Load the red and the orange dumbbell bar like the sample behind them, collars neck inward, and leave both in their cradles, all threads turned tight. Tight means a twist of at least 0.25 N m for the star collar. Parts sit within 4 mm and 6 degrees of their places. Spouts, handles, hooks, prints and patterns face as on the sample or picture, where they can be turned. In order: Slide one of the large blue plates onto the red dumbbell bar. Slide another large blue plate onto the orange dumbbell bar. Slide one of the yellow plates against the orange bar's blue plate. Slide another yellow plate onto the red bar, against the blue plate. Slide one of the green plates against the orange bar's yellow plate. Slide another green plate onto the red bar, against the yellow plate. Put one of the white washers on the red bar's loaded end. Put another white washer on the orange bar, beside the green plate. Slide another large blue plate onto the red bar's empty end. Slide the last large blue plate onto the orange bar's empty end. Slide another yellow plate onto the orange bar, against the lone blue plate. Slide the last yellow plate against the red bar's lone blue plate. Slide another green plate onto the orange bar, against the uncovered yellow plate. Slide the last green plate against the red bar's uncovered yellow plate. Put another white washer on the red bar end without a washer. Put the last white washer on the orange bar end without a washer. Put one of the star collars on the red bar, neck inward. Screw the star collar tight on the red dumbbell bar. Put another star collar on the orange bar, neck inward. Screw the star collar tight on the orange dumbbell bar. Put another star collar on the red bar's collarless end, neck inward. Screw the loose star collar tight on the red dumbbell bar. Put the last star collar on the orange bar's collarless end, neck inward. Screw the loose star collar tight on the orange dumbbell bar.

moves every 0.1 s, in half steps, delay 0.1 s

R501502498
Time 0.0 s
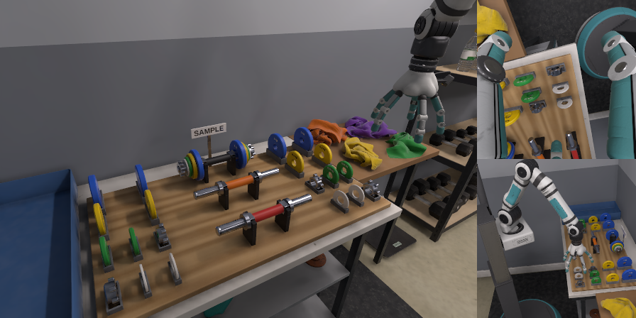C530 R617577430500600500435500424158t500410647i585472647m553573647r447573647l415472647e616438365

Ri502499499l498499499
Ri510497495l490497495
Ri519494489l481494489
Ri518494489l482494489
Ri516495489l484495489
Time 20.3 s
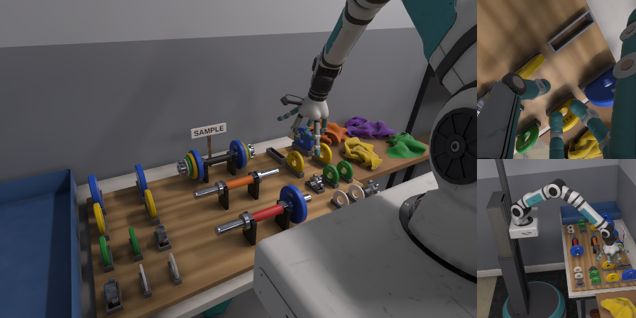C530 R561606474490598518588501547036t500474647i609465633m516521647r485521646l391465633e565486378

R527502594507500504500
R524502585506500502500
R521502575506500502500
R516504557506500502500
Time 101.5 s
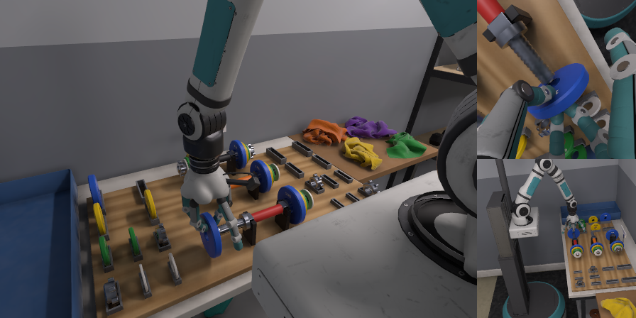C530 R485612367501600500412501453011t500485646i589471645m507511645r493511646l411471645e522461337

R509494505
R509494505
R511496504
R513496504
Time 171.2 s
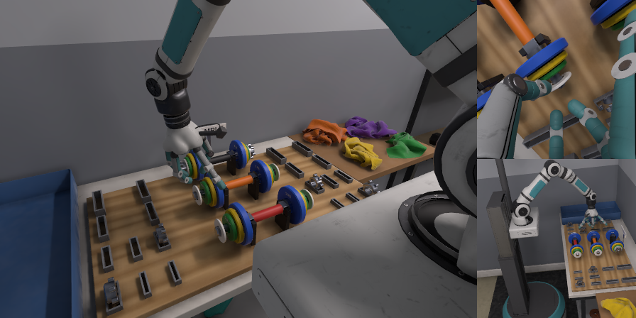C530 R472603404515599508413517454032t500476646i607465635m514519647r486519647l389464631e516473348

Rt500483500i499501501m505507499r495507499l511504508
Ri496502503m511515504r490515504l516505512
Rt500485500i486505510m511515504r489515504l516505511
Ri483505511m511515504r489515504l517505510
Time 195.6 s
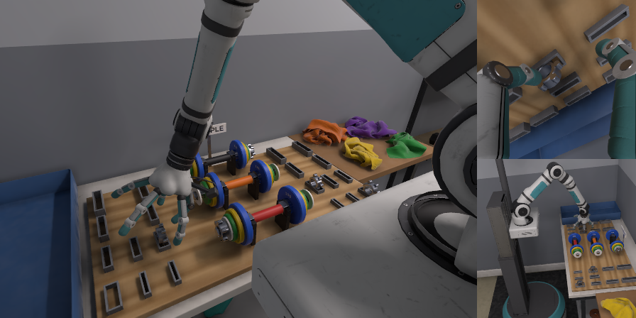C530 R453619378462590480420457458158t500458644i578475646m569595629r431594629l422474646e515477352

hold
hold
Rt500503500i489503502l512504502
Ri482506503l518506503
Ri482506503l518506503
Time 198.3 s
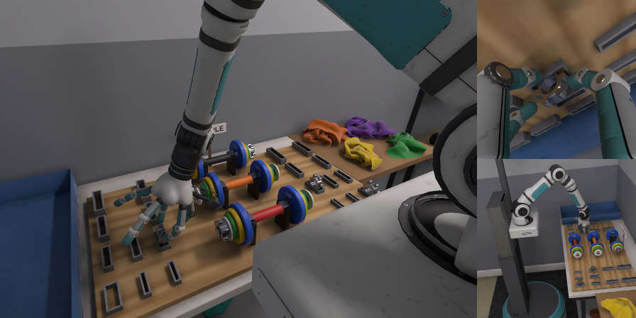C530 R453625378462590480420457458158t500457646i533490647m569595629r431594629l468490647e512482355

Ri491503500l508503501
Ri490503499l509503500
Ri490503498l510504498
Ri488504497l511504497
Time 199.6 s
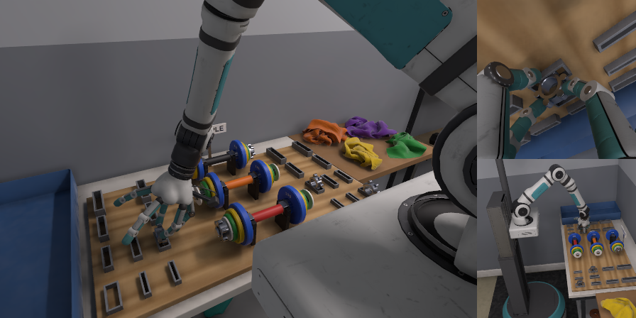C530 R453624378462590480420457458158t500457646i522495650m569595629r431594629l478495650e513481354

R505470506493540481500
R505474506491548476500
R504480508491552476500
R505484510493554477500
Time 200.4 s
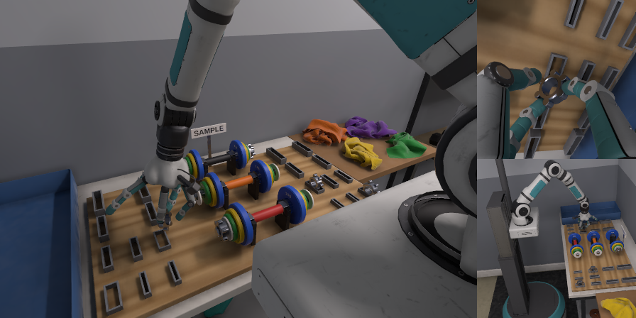C530 R455615381481598490404483522158t500457646i522495650m569595629r431594629l478495650e514474347

R507494513502562480500
R508496513504564480500
R508496515506564481500
R508498513508566481500
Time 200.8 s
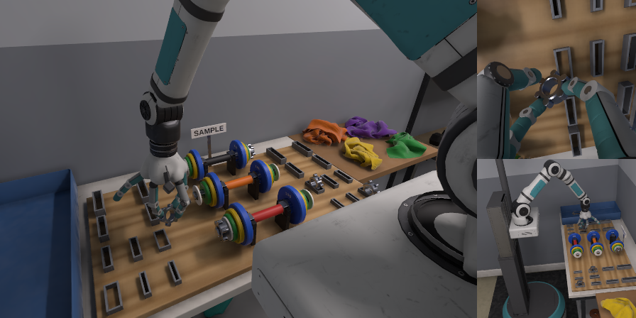C530 R457613385493600497423497563158t500457646i522495650m569595629r431594629l478495650e512474345

R508500515510568482500
R510500516514570483500
R510500516517570484500
R508500515519572485500
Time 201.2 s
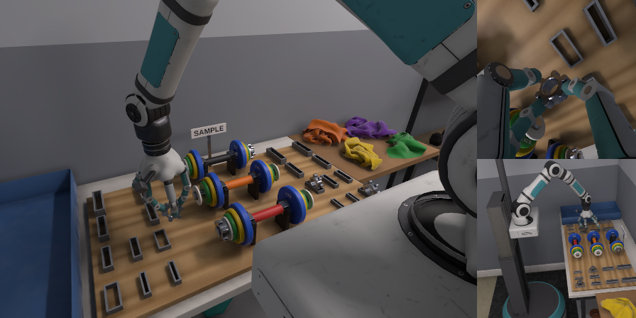C530 R459613389508600504464499593158t500457646i522495650m569595629r431594629l478495650e509477345

R510500516523576486500
R509500518529578488500
R511502518533578489500
R512502521535578490500
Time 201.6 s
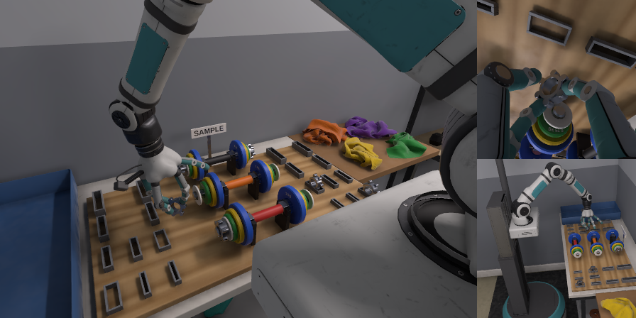C530 R461613393523596513519483597158t500457646i522495650m569595629r431594629l478495650e504481344

R514502523540578492500
R513504525544576495500
R512506523539562497500
R511510520528544498500
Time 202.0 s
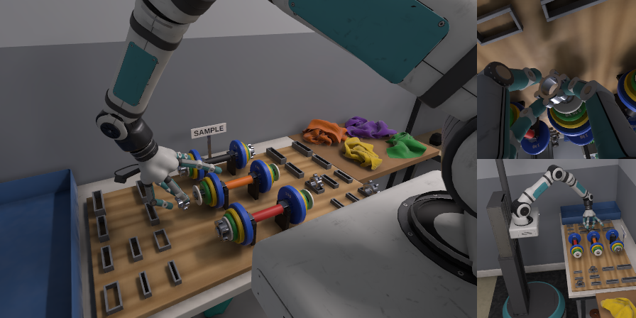C530 R463613398540589521565456562158t500457646i522495650m569595629r431594629l478495650e500488345

R509508511515524498500
R505502504506508500500
hold
hold
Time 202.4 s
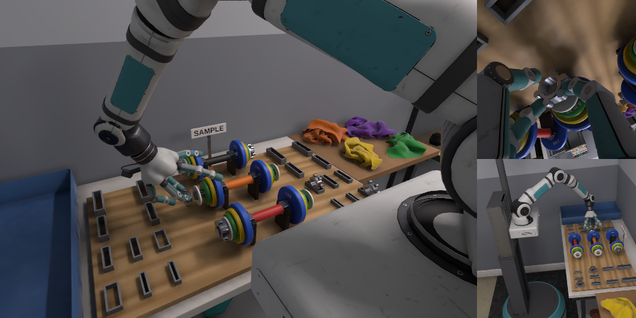C530 R465615401546586524576448540158t500457646i522495650m569595629r431594629l478495650e498492346

R506500500498498499500
R511500504497498497500
R513500504
R511500504
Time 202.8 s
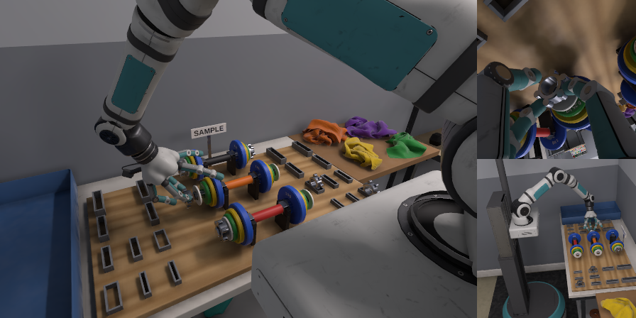C530 R466614401547585524575448541158t500457646i522495650m569595629r431594629l478495650e498492346

R510498503
R508500502
R506500500503502503500
R507500498509502505500
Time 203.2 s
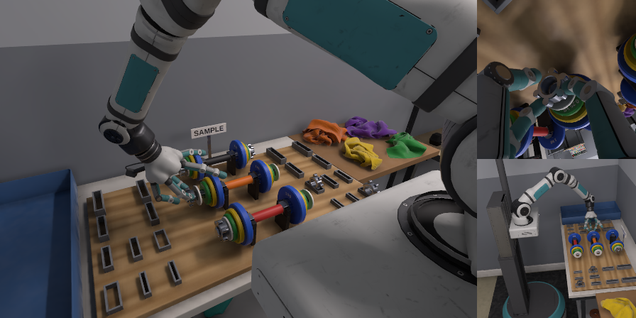C530 R467614402547585523575448541158t500457646i522494650m569595629r431594629l479494650e499491347

R508500494516500509500
R509500492523500513500
R509502490529500515500
R509502490527500515500
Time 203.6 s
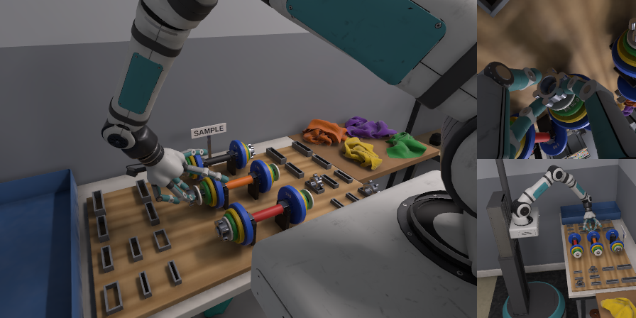C530 R468614402541585533578449535158t500457646i523493650m569595629r431594629l479494650e500487344

R503502490516500509500
R496502492
R494500494
R494500494
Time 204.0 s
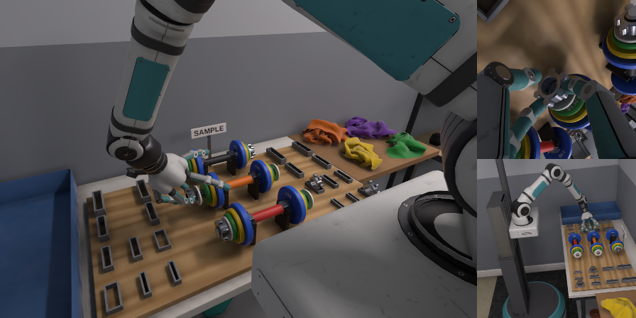C530 R468615401536583543582450528158t500457646i523494651m569595629r431594629l479495650e500484341

hold
R495498494
hold
hold
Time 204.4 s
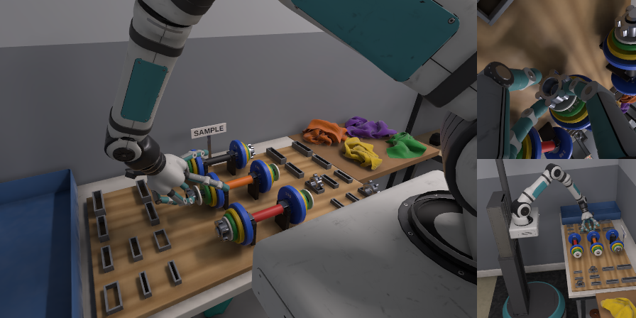C530 R468615400536583543582450528158t500457646i523496650m569595629r431594629l479497649e499485341

Ri508497501l492497500
Ri514496503l490497501
Ri519494504l482494505
Ri519493503l482494504
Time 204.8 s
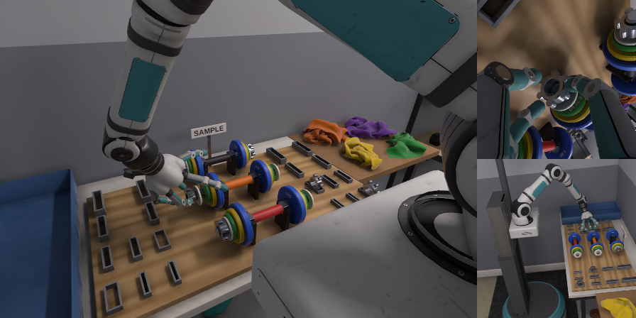C530 R467615400536583544582450528158t500457646i531494652m569595629r431594629l473494650e499485341

R504502501i517492502l482492503
Ri512493500l486493501
Ri510494499l487494500
Ri508496498l488495499
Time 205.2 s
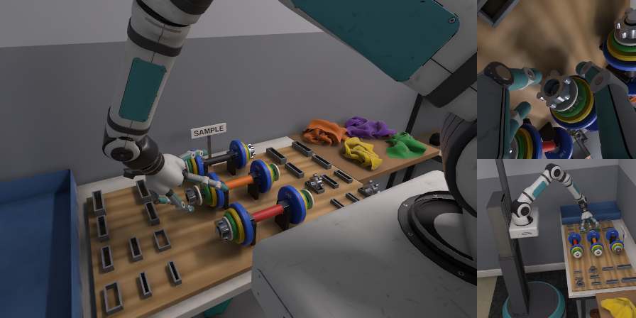C530 R467615400536583543582450528158t500457646i550485655m569595629r431594629l453486654e499485341

Ri509496498l489496498
Ri510496497l490496498
Rt500501500i511496497l489496497
Ri512496497l488495497
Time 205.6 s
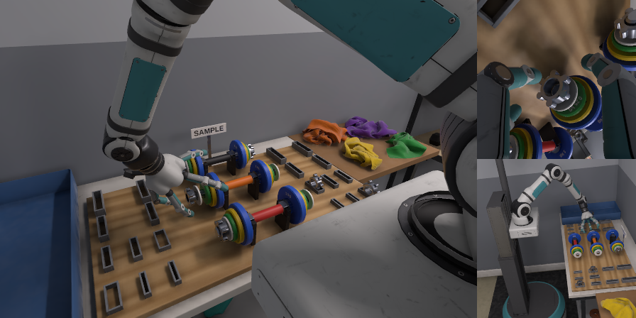C530 R467615400536583543582450528158t500457646i560481652m569595629r431594629l441481652e499485341

R504500499496500499500i513496497l488496497
R512502502476498497500t500501500i513496496l487496496
R519502506451498495500t500502499l490497497
R527498502454498498500
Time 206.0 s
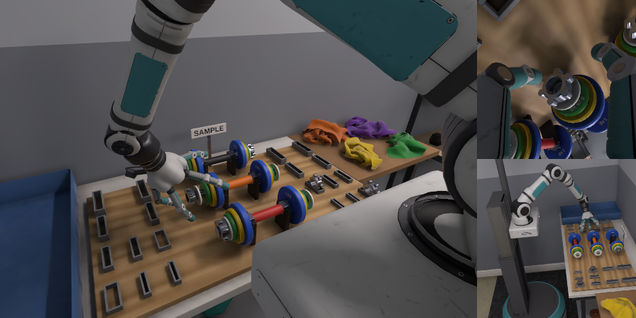C530 R468615400537587533581452535158t500458646i574476648m569595629r431594629l427476648e500484342

R533496489t500502499
R539494483
R538494487500500500500t500501499
R534496500t500501499
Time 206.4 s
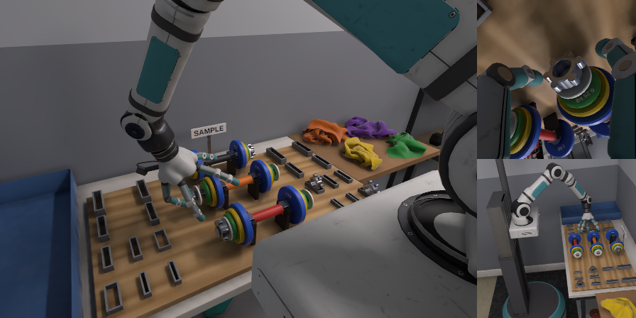C530 R475614397537591520580458543158t500460645i578475647m569595629r431594629l422475647e505482346

R526500510
R515504513
R504504514
R499502510
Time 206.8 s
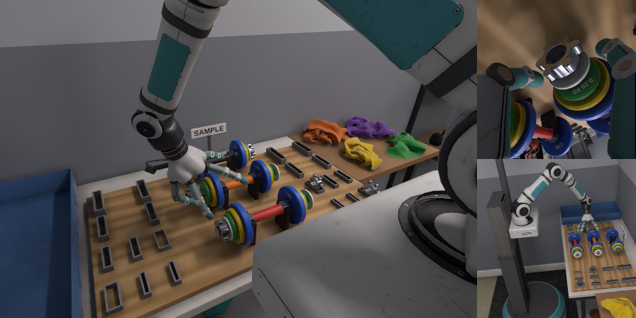C530 R479614399537591520580458543158t500461644i578475647m569595629r431594629l422475647e507480347

R501502504
hold
hold
R503502499
R499518496
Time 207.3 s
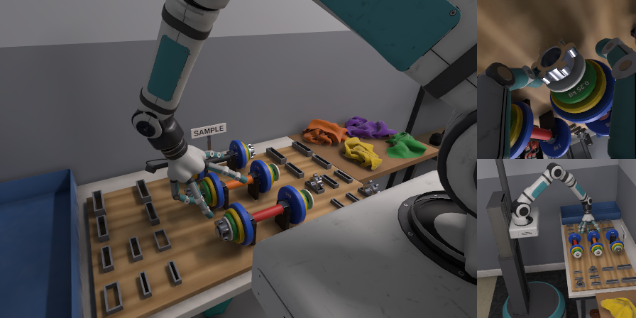C530 R479614400537591520580458543158t500461644i578475647m569595629r431594629l422475647e507481348

R497534497
R491542516t500499500
R482536538
R475516553
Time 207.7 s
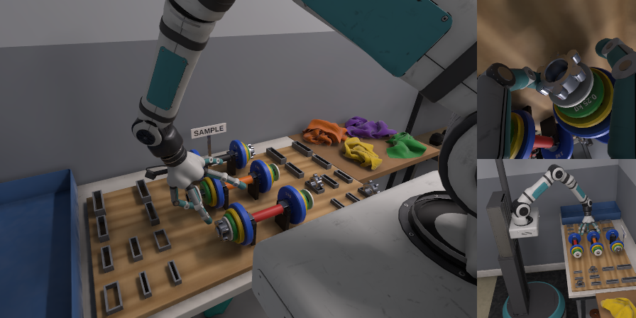C530 R478620401537591519580458543158t500462644i578475647m569595629r431594629l422475647e505486350

R473490559t500499500
R481464542
R494448519
R511450491
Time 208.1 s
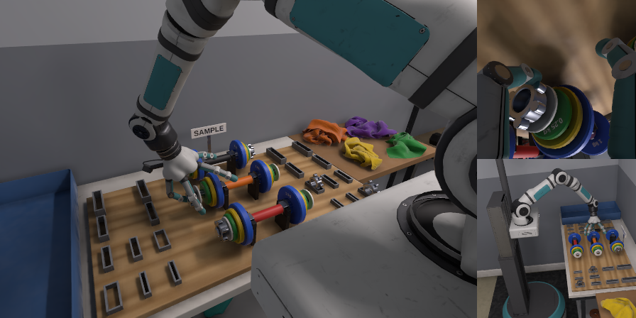C530 R473619412537591519580458543158t500457645i578475647m569595629r431594629l422475647e504491354

R526462464
R536484446t500503499
R542514438t500500501
R533542454t500496502
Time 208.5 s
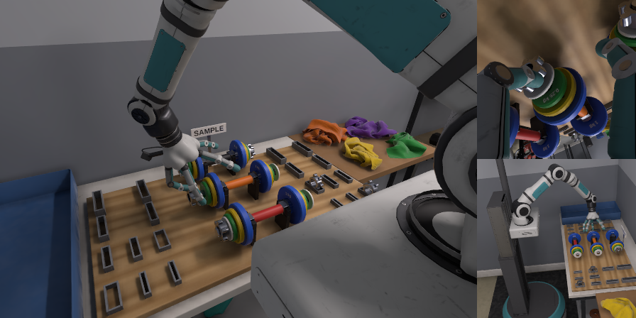C530 R475610407536591520581459542158t500462643i578475647m569595629r431594629l422475647e508481349

R519558479
R498556512
R484544537
R475518553t500499501
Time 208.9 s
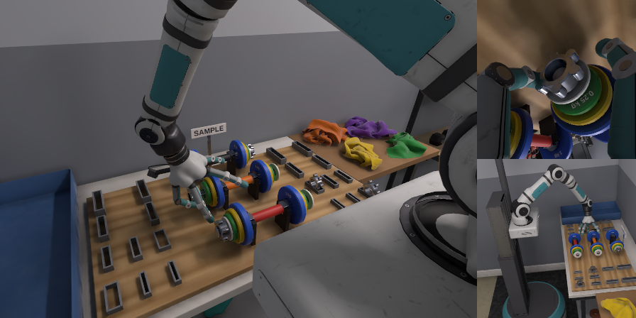C530 R479620402537591520580458543158t500461644i578475647m569595629r431594629l422475647e505485350

R474492557
R483466541t500504499
R496452520
R509452490
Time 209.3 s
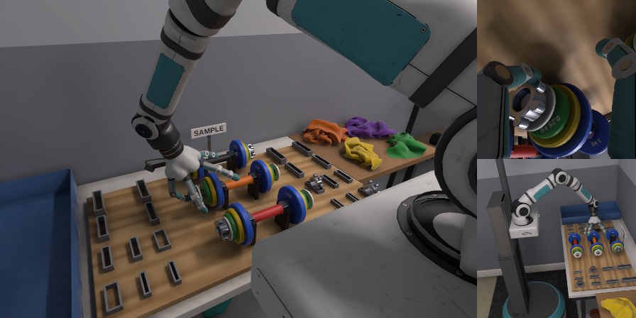C530 R474619413537591519580458543158t500457646i578475647m569595629r431594629l422475647e505490354

R524462463t500502499
R536486446
R542514438
R533542454
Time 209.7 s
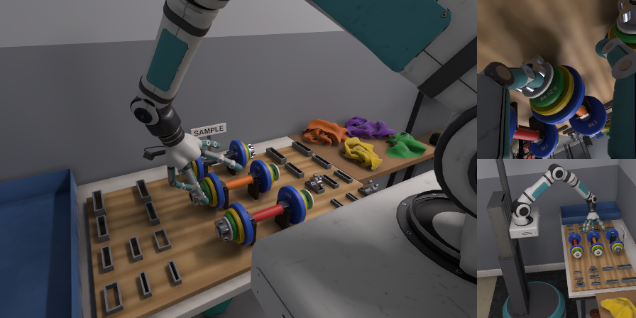C530 R477610408536591520581459542158t500462643i578475647m569595629r431594629l422475647e508481350

R519560479
R499558510t500497502
R485546535t500497502
R477522554
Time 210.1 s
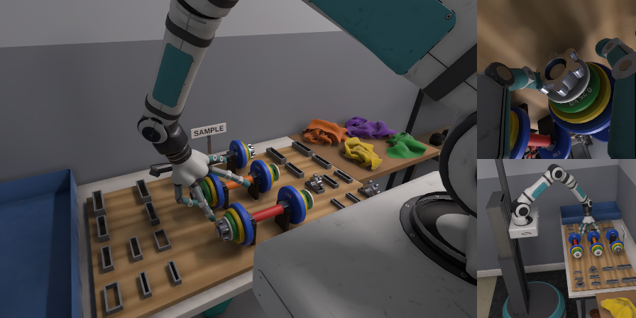C530 R480619402537591520580458543158t500462643i578475647m569595629r431594629l422475647e506484350

R474492557t500502499
R483466541
R495452517t500502499
R510452488
